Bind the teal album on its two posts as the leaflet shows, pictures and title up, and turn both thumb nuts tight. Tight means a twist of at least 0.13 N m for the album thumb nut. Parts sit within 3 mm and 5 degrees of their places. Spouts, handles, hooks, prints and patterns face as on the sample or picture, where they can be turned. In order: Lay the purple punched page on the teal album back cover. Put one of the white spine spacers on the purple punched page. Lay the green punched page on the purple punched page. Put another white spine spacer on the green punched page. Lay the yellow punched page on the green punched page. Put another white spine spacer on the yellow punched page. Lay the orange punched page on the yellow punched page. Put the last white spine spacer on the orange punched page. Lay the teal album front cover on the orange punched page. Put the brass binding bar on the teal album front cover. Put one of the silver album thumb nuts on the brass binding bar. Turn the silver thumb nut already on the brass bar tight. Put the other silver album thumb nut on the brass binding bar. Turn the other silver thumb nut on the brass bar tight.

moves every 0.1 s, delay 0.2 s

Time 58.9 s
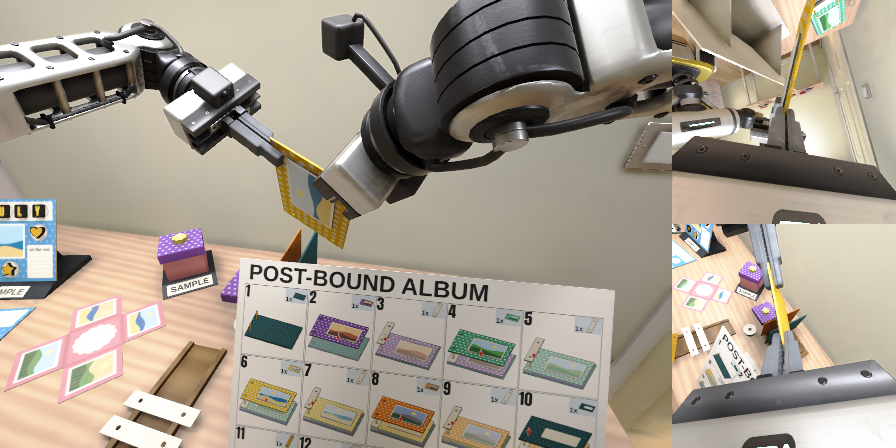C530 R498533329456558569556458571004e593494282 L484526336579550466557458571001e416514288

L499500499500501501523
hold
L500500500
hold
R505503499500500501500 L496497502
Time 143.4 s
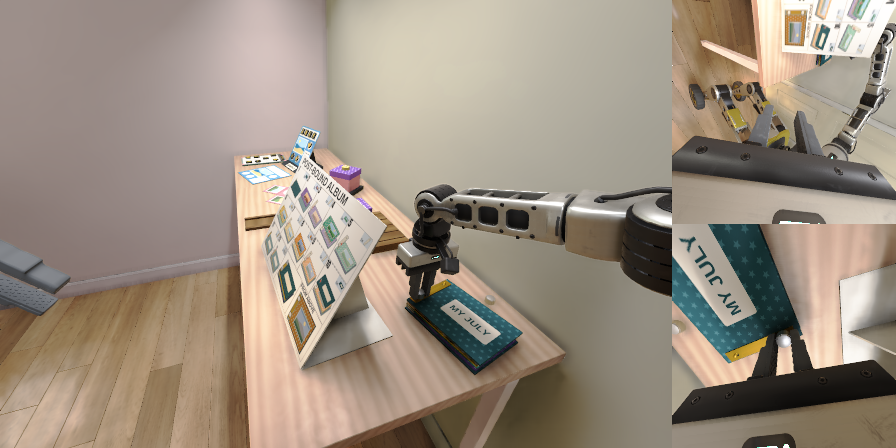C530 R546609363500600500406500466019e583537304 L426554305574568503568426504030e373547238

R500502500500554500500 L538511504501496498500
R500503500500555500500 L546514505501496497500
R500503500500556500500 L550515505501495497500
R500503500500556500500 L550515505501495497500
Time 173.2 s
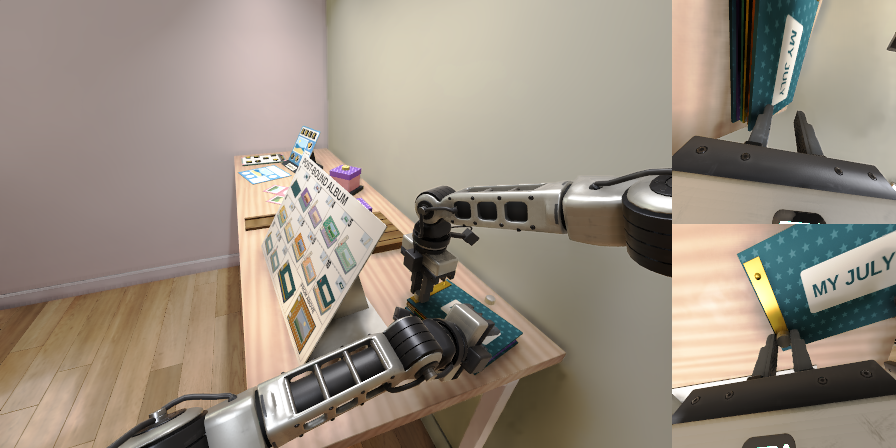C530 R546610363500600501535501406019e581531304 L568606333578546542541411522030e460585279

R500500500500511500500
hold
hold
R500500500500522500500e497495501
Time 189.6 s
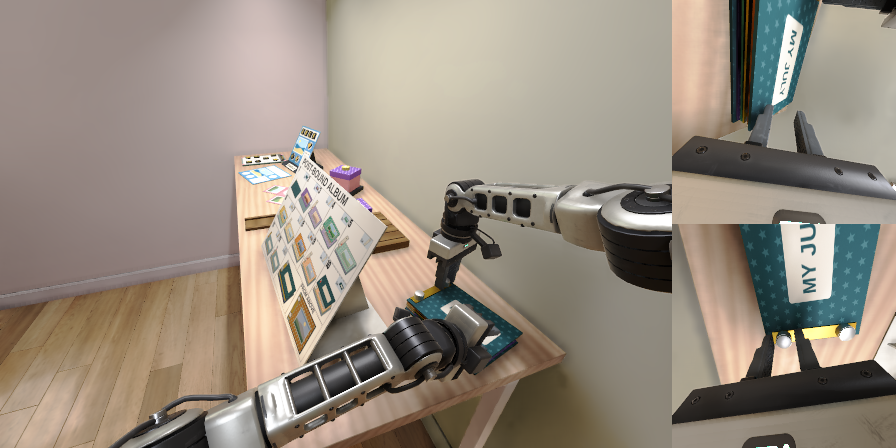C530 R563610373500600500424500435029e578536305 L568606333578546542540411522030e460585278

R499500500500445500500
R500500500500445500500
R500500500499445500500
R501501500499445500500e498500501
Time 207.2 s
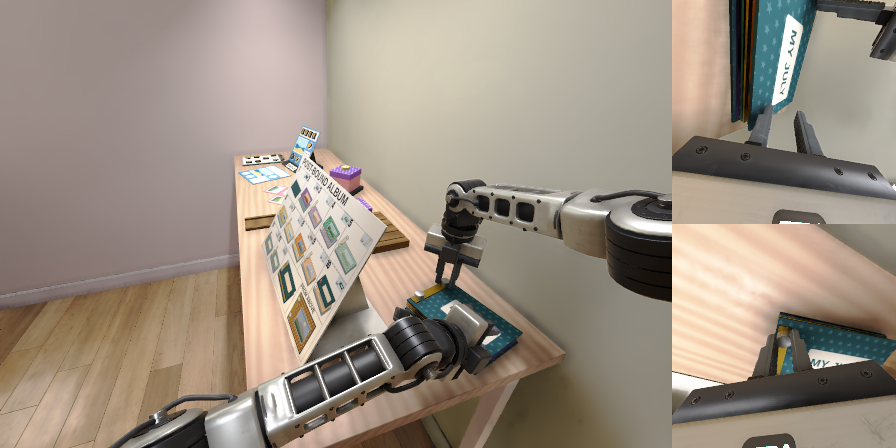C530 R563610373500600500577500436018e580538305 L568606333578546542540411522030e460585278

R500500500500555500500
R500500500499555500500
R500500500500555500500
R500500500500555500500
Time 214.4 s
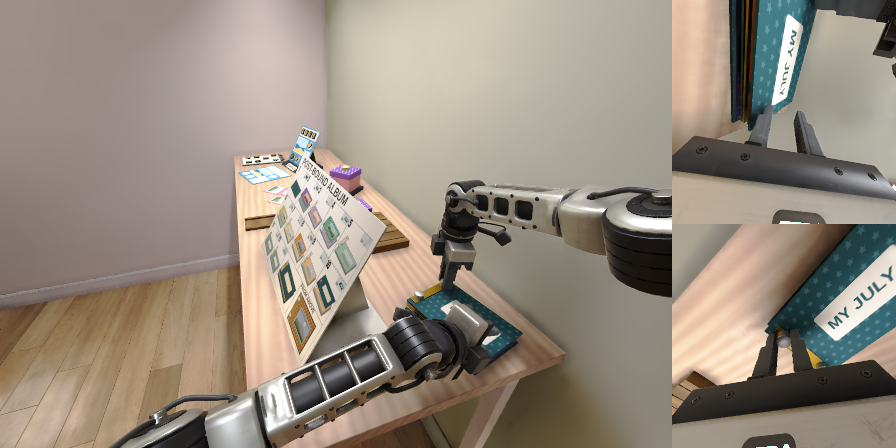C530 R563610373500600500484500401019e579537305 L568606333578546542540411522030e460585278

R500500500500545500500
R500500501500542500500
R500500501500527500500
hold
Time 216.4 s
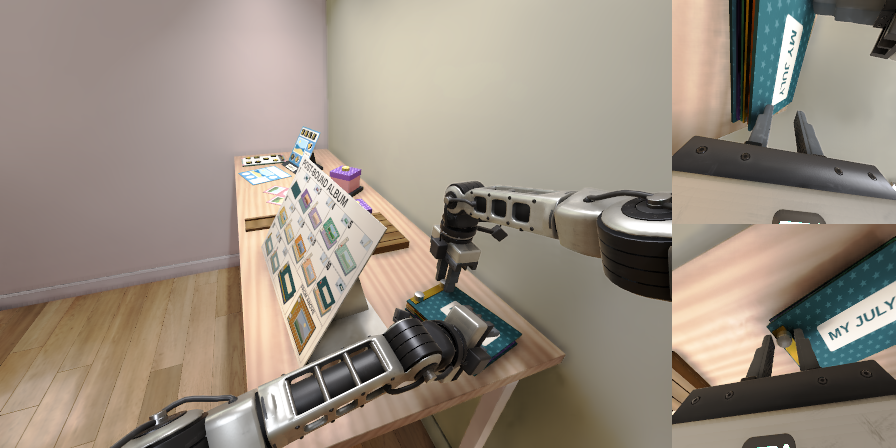C530 R563611373500600500526500404029e579538305 L568607333578546542540411522030e460585278

R500501500500446500500
R500501500500446500500
R501500500500458500500
R500500500500480500500
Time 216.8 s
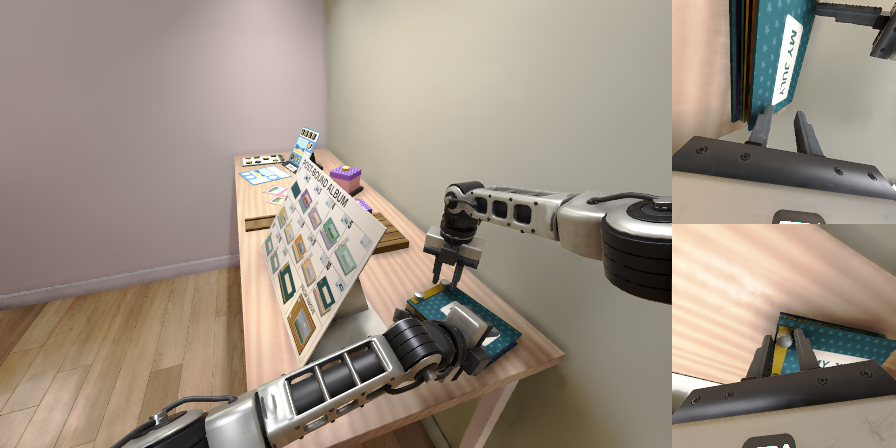C530 R563611373500600500588500453029e580539305 L568607333578546542540411522030e460585278

R500500500500495500500
hold
R500500501500500500486
hold
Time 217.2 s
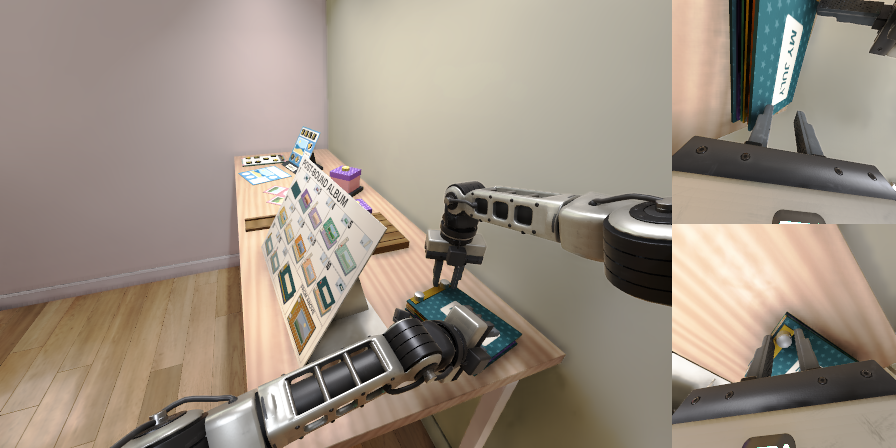C530 R563611373500600500598500479029e580539305 L568607333578546542540411522030e460585278

hold
hold
R500500500500512500500
R500501500500533500500
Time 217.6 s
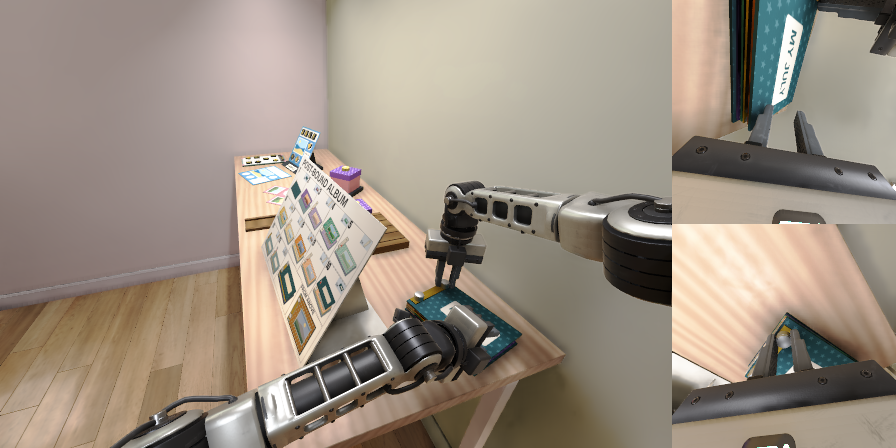C530 R563611373501600500598500480019e580539305 L568607333578546542540411522030e460585278

R500501500500548500500
R500501500500552500500
R500501500500553500500e498495501
R500500500500553500500
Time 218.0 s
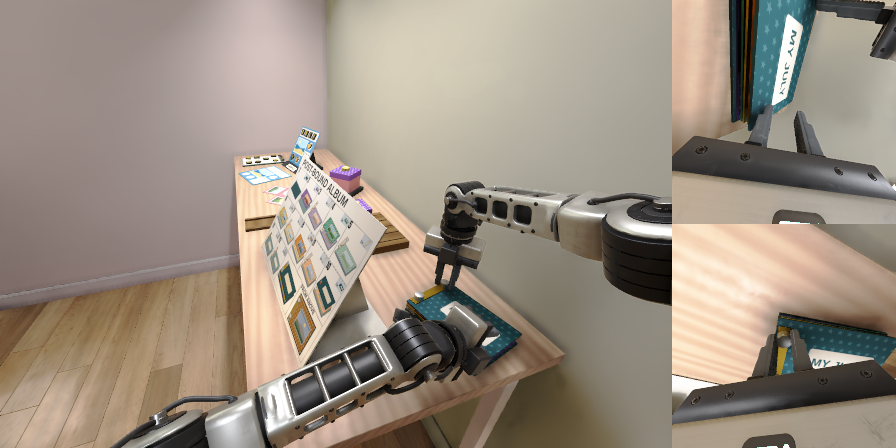C530 R563611373501600500575500434019e580539305 L568607333578546542540411522030e460585278

R500500500500541500500
R500500500500520500500
R500500501500506500500
hold
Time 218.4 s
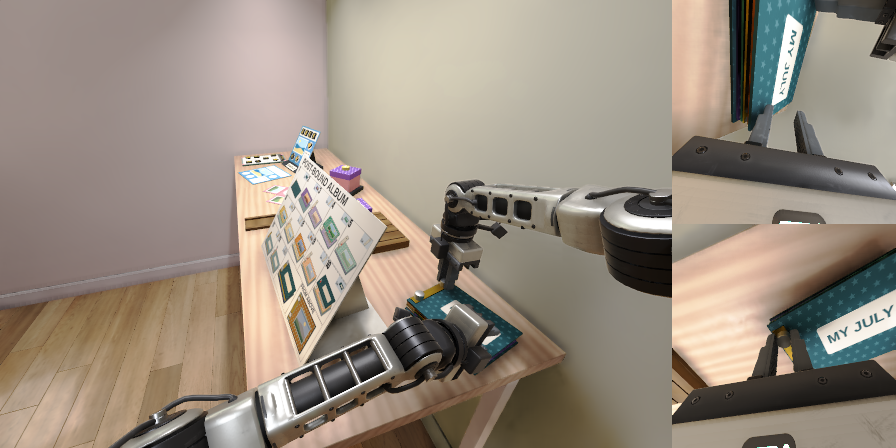C530 R563611373500600500520500402019e579537305 L568606332578546542540411522030e460585278

hold
R500500500500501500515
hold
R500501500500500500500
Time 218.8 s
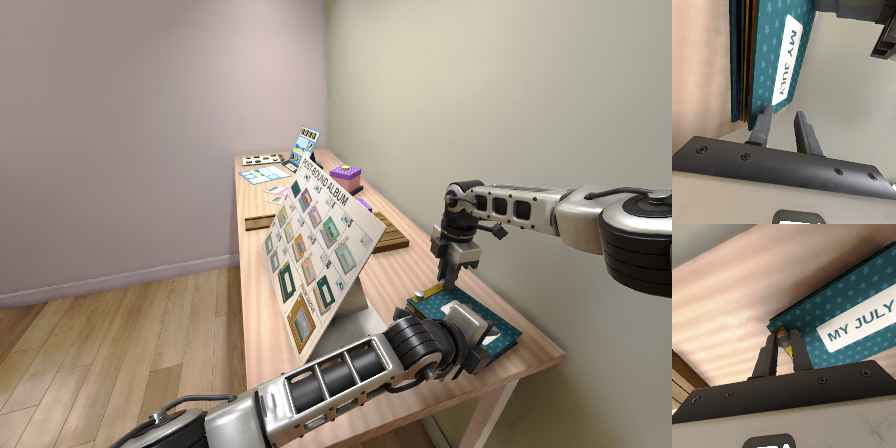C530 R563611373500600500519500402022e579537305 L568606333578546542540411522030e460585278

hold
R497500498500498500500
R490499495500494500500
R483498491500489500500
R477498487500484500500
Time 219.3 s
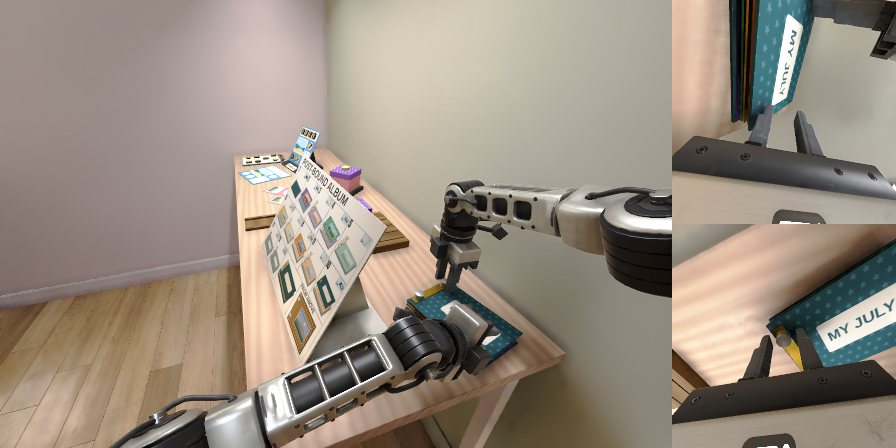C530 R563611373500600500519500402034e579537305 L568606333578546542540411522030e460585278

R475499485500482500500
R474502484500483500500
R477502487500486500500
R484502491499489501500
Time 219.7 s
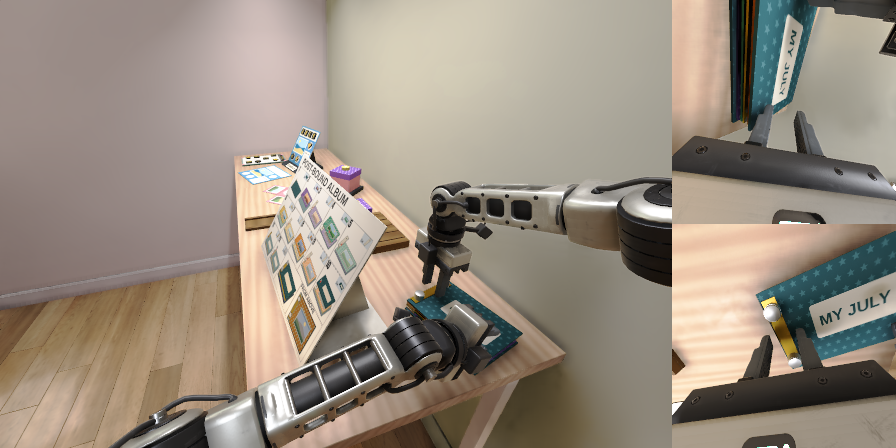C530 R554610367501600500540500408034e581534304 L568606333578546542540411522030e460585278

R491501495499494501500
R496501498500498500500
R499500500
hold
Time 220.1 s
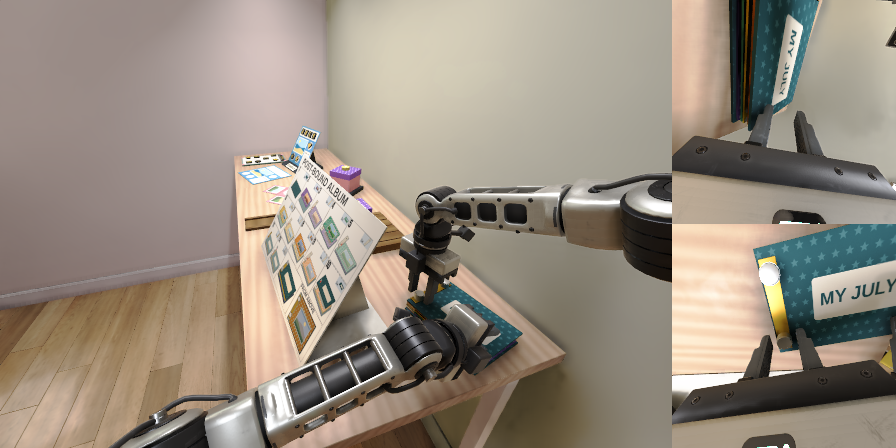C530 R546610363500600500554500416034e581533304 L568606333578546542540411522030e460585278

hold
R501500500500500500481
hold
hold
hold
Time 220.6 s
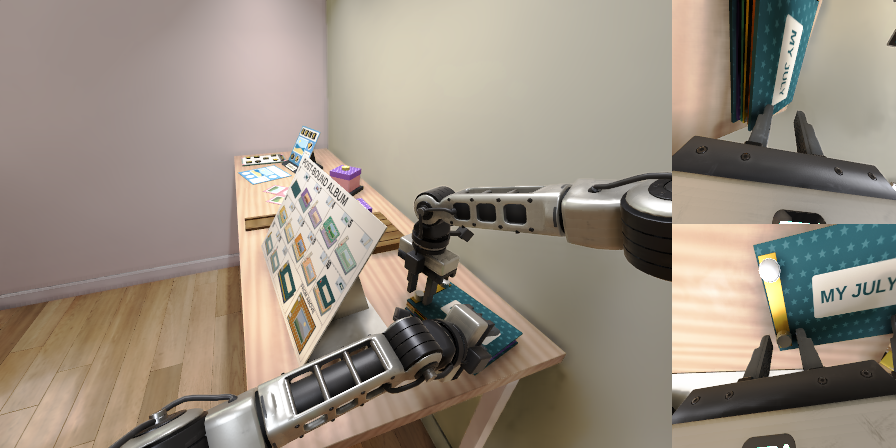C530 R546610363500600500555500416022e581532304 L568606333578546542540411522030e460585278

R500501500500511500500
R500501500500532500500
R500501500500536500500
R500501500500520500500
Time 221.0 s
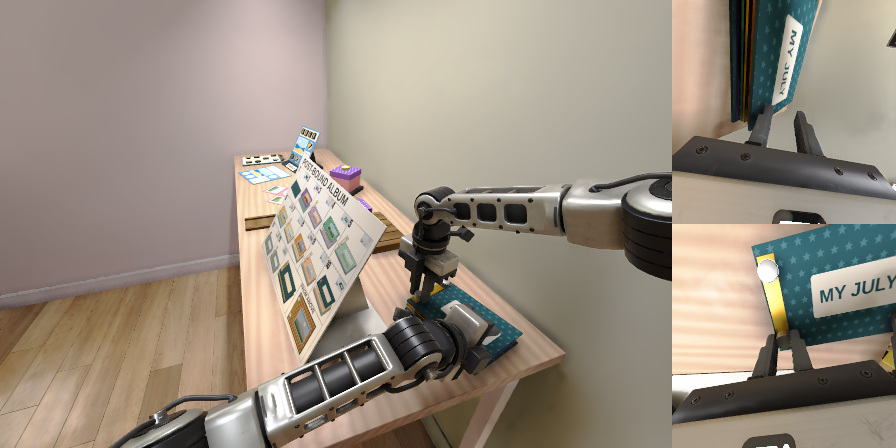C530 R546610363500600500549500413019e581532304 L568606333578546542540411522030e460585278

hold
hold
R500501500500523500500
R500501500500547500500
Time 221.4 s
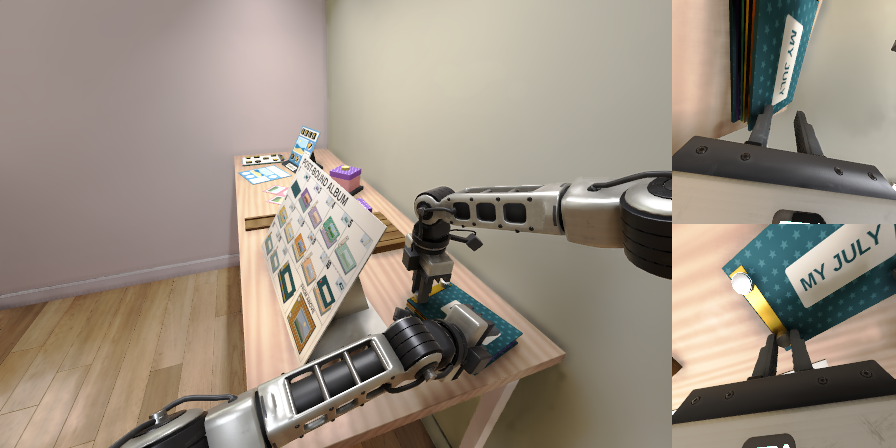C530 R546610363501600500519500402019e581532304 L568606333578546542540411522030e460585278

R500501500500556501500
R501501500500553500500e497494500
R501501499499534500500
R500501499499513500500
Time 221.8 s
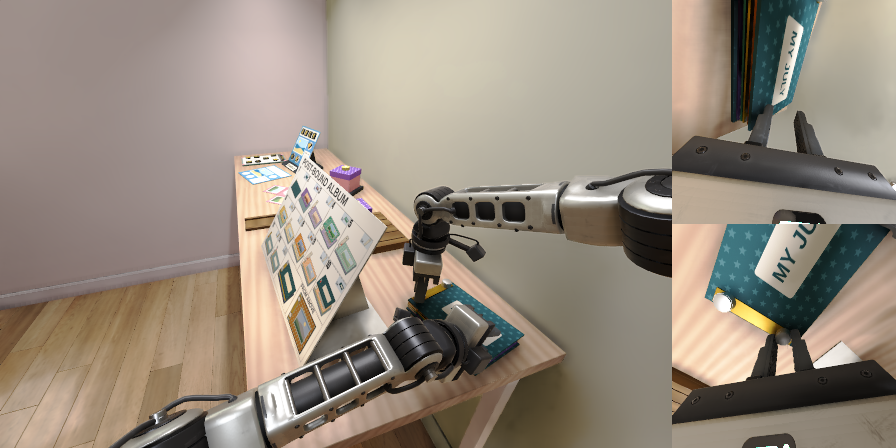C530 R546610363500600501466501406020e580531304 L569606332578546542540411522030e460585278

hold
hold
R500501499500501500519
hold
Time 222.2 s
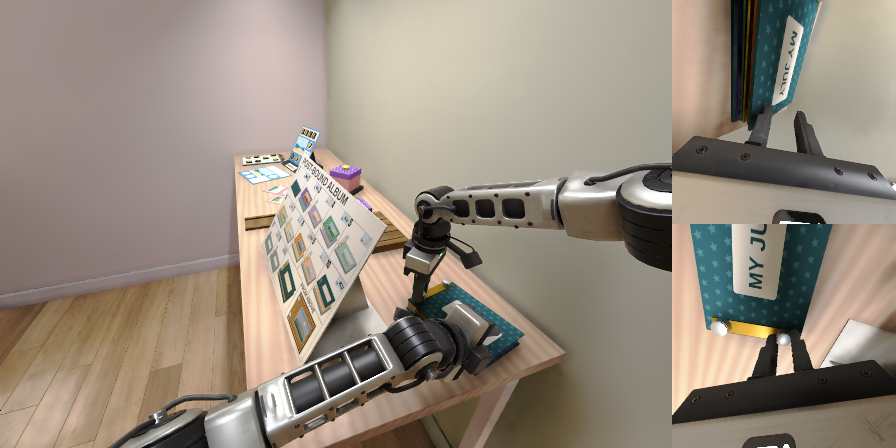C530 R546610363500600500440500420019e580530305 L568606332578546542541411522030e460585278

R500500500
hold
R500498500 L498502502
R500488500 L497494502
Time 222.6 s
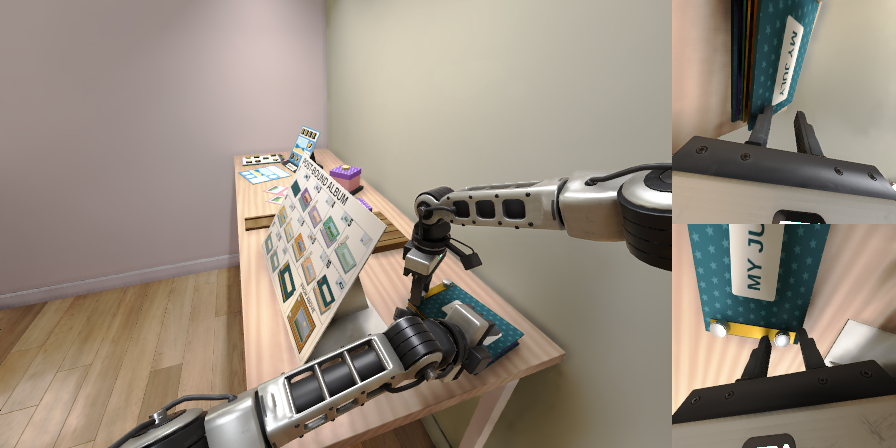C530 R546610363500600500439500421038e580530305 L568606332578546542540411522030e460585279

R501475500 L495483500
R505462499 L486476491
R509456498 L476477483
R507464498 L477483484e475504500
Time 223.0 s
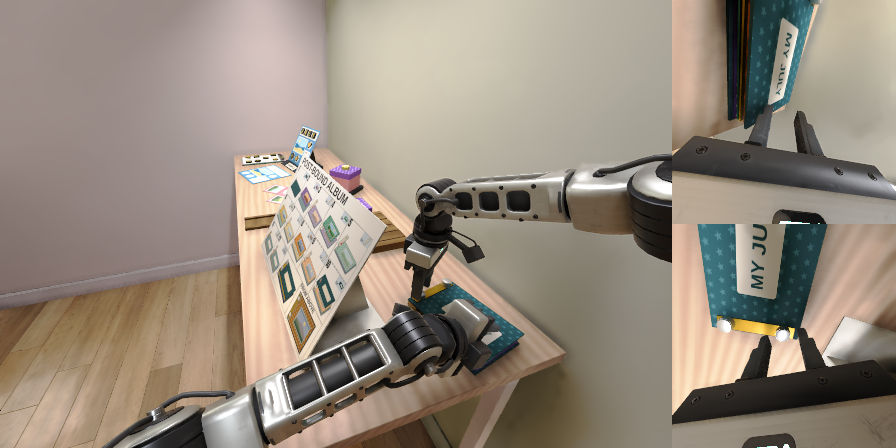C530 R546605363500600500439500421038e581527304 L567603332578547542541412522030e459585279

R505477498 L485489489
R503490499 L493496495
L498499499
hold
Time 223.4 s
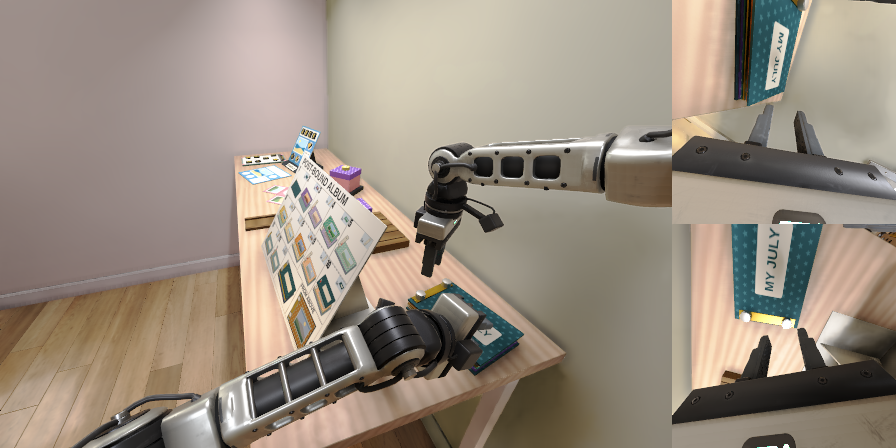C530 R549590362500600500439500421038e584519301 L559595326578547542541412522030e450586279

L500500500
hold
hold
hold
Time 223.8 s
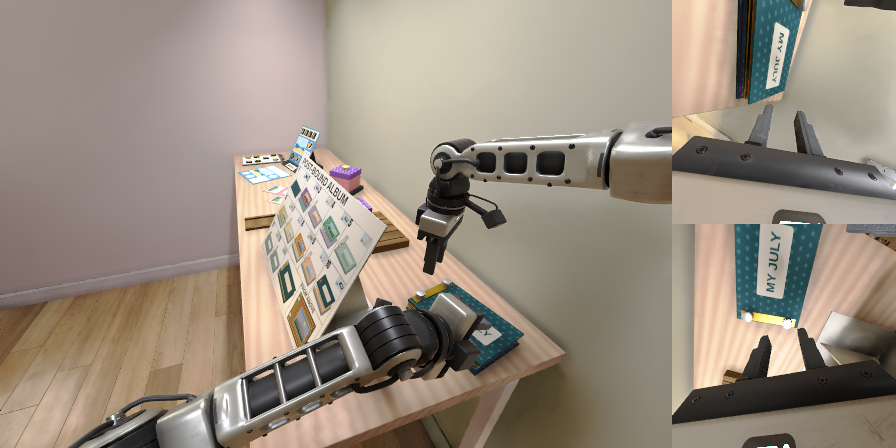C530 R549589362500600500439500421038e585519301 L558595326578547542541412522030e450587279

hold
hold
hold
hold
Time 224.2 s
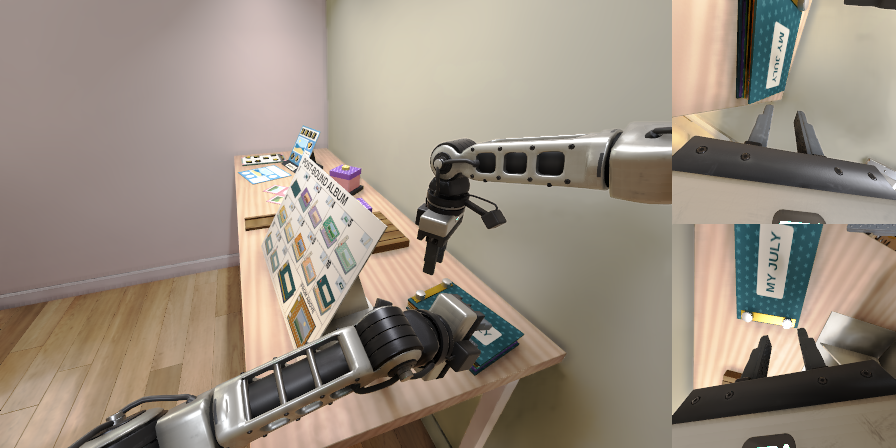C530 R549589362500600500439500421038e585519301 L558595326578547542541412522030e450587279

hold
hold
hold
hold
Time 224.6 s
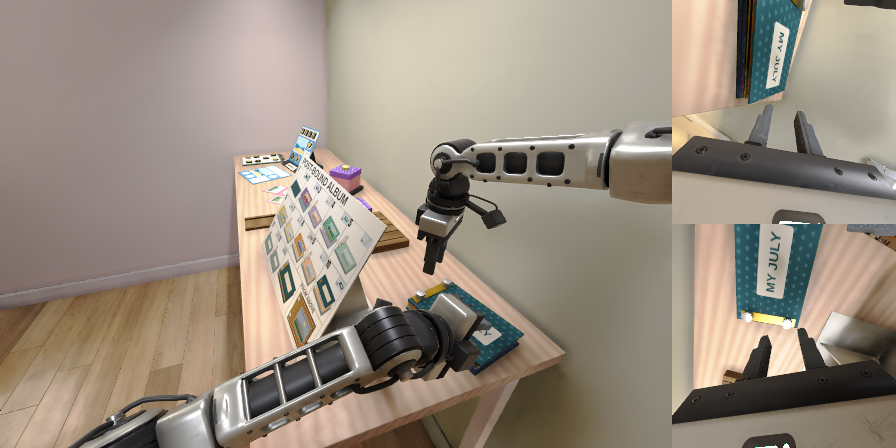C530 R549589362500600500439500421038e585519301 L558595326578547542541412522030e450587279

done
